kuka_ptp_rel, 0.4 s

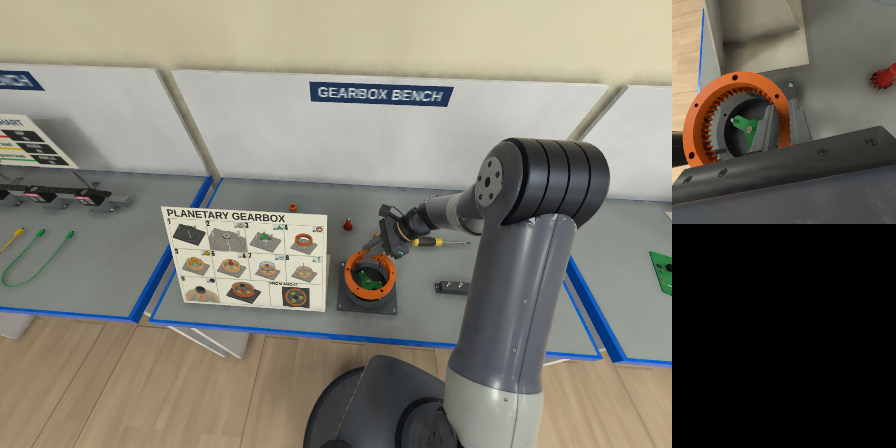R joints -23 49 91 49 60 46, 392 303 106, -36 56 -75, 83 56 1, 15. Torso joints 534. Base. Camera 6 191 751, 53 30 -80, 49 -87 0

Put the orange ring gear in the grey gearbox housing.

PTP_REL {A1 -0.42, A2 0.16, A3 0.28, A4 -0.35, A5 0.03, A6 -0.98}
GRIP(6.6)
